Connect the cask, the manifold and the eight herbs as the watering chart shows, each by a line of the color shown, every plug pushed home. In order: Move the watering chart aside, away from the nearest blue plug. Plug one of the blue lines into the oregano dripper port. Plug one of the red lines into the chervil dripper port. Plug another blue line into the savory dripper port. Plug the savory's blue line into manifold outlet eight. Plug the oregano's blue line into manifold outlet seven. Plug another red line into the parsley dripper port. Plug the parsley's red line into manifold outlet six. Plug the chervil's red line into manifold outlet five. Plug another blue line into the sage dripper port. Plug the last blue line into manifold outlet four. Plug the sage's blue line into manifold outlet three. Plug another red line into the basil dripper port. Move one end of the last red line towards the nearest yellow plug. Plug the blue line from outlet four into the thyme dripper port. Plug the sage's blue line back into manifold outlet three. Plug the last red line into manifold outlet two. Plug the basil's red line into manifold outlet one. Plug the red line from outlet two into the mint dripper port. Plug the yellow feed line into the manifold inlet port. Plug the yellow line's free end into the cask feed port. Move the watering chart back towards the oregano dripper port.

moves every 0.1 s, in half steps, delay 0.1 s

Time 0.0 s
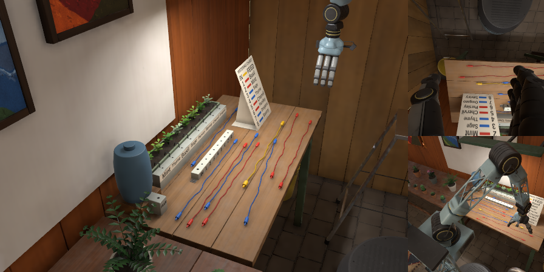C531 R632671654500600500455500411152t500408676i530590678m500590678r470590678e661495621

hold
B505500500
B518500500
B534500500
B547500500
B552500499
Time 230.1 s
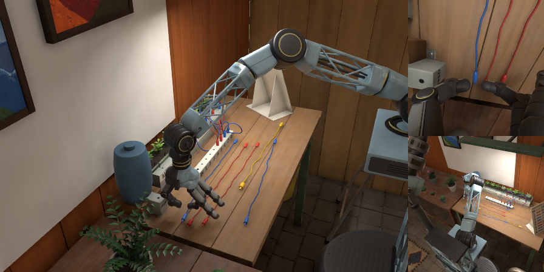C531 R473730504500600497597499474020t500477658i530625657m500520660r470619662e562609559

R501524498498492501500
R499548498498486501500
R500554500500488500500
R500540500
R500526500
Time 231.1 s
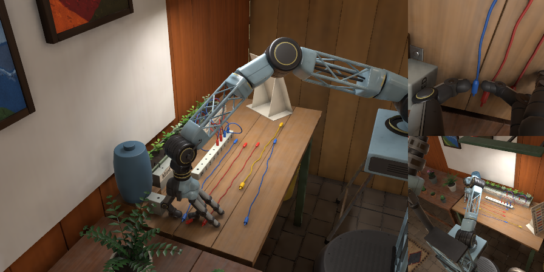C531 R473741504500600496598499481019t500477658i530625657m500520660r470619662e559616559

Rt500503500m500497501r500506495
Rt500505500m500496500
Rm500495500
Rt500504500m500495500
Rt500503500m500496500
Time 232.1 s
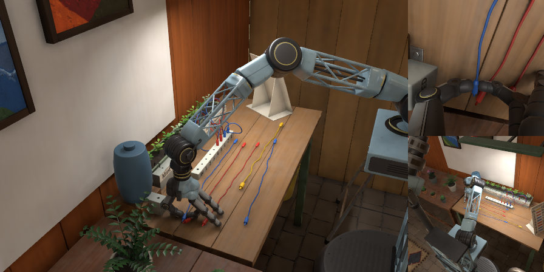C531 R473741504500600496598499481006t500483657i530622659m500513658r470622659e559616559

Ri500492506r500492506
Ri500492506r500492506
R500504500499500502500t500513493i500492506m500480489r500492506
Ri500492506r500492505
hold
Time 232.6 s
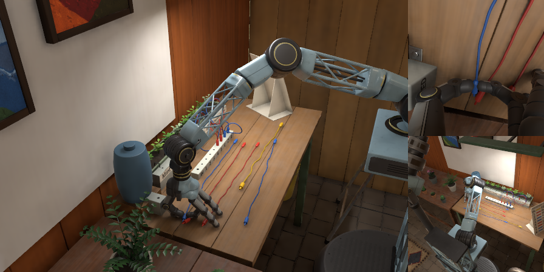C531 R473741504501600496598498481004t500484657i530618663m500512658r470616665e559617559

Rt500514492i500492506m500479488r500492505
R498500501r500492505
R498494501
R498484501i500492505r500492505
R500474500t500512493i500492505m500482489r500492505
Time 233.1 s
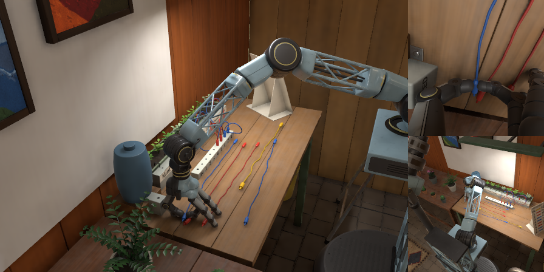C531 R473740504502600496598498481004t500484658i530613666m500512659r470610668e559616559

R500464500t500510495i500492505m500485492r500492505
R502458501t500508496i500492504m500488494r500495503
R500464500t500505498i500497501m500492497r500501499
R500480500t500504498i500503498m500494498r500506496
Ri500508496m500494497r500509495
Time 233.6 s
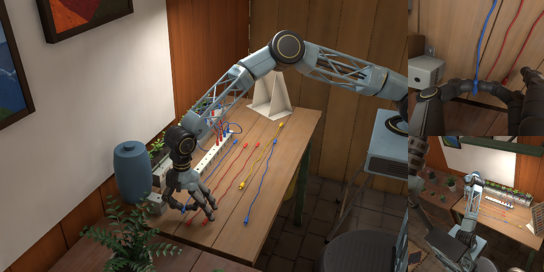C531 R473732504500600496598499481005t500484658i530603672m500512660r470602672e561610560

Ri500508496r500508496
Ri500505497r500505497
R500484500i500503498r500502498
R500456500504498499500r500502499
R502422501513494498500
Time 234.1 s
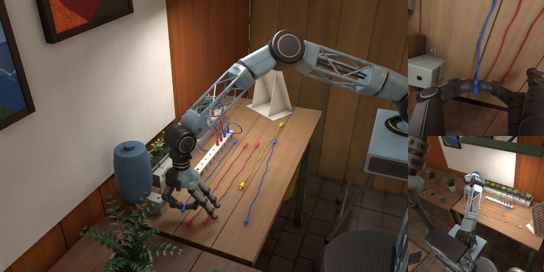C531 R472730504500600496598499481006t500483658i530612667m500513660r470611667e561610560

R502398499524492497500e518450447
R503388497533488495500i500501499r500504497e520450427
R506380495541486495500
R506378495547484495500
R507380498551484496500
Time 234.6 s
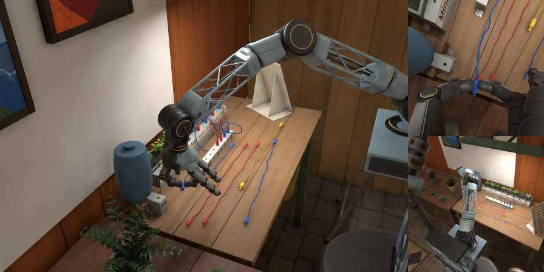C531 R473703504502598521600500491006t500484658i530613666m500513660r470617664e566598548

R507384496552484499500
R511386497554484501500
R513386498558484502500
R515388498558486502500
R515388498557486504500
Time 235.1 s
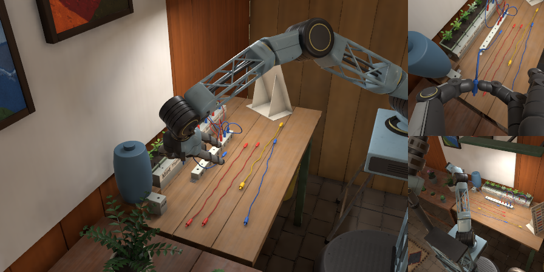C531 R476673505496579561600500506006t500484658i530613666m500513660r470618663e572591527

R519386499557486506500
R523384499556486508500
R525380499555488510500m500493496
R527378500553490509500
R529376500549490510500t500505497i500499501m500491495e549460462
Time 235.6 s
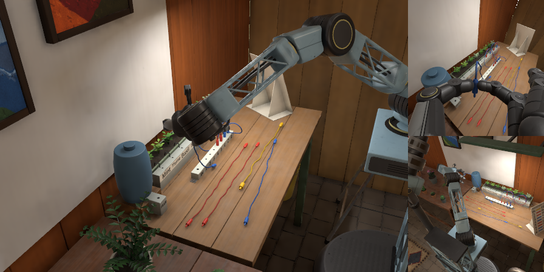C531 R481643505483543589598500518005t500484658i530613666m500512660r470618663e581584512

R528392512539490509500e552452472
R524422532529492507500t500506497i500498502m500490494r500499501e553450484
R514474560520494504500e536458506
R503534580512494501500t500507496i500498501m500488493r500498501
R496574597506492500500
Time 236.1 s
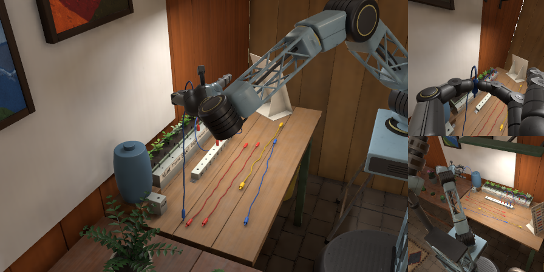C531 R486624513474517595597500526005t500484658i530612667m500512660r470617664e593572508

R493586600504490499500t500508495m500487492r500499501
R496586599502490501500t500509495i500497502r500495504
R495586596502488499500i500496503m500485491
R492586598504488499500t500510495i500495503r500498501
R492584598504486499500m500484490
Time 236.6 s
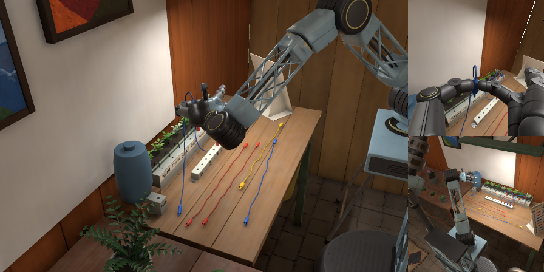C531 R484646539465513593594498535005t500484658i530608670m500512660r470612668e591569518

R493586596504486499500t500510494m500483490r500500499
R493584596504486499500t500511494i500497501m500483489r500495503
R494584598504486501500t500511493m500482488r500493505
R495584596504486501500t500512493i500497502m500481488r500492505
R496584597504486499500
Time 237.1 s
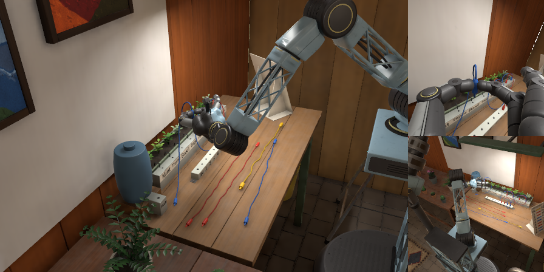C531 R482668564454508589589497546005t500484659i530602672m500512660r470607670e585573526

R496584597504486499500t500513492i500497502m500480487r500497501
R498586598504486501500i500497502m500479486r500497501
R498586598502488501500i500496501r500496502
R497586595502488501500t500514491i500497501m500478485r500495502
R494586592504490501500i500497501r500495502
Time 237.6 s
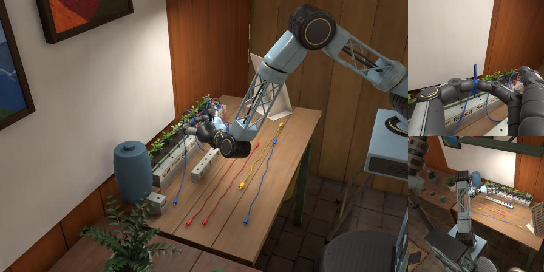C531 R481690588445505583583496555005t500484659i530598675m500512660r470600674e575584535

R490582583504492501500e457566531
R484574568502494501500e463564527
R482560553e470554523
R482548539500498500500i500498501r500499501
R485532523
